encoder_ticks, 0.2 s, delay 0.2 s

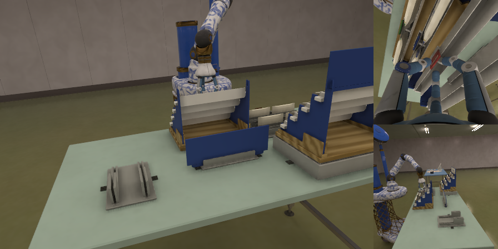R joints -29 35 -58 111 41 49 -49, 497 -120 188, 11 -3 -99, 99 0 11, 27, tips 0 -19 147, 20 12 147, -20 12 147. Torso joints 521. Base. Camera 1552 -500 492, -90 24 -36, 28 96 -7
1714,2444,1390,3306,2512,2610,1491,27,0,-19,147,20,12,147,-20,12,147,521,0,0,2048

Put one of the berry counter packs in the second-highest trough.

1585,2397,1314,3314,2456,2651,1587,43,0,-29,147,25,14,147,-26,15,147,522,0,0,2048
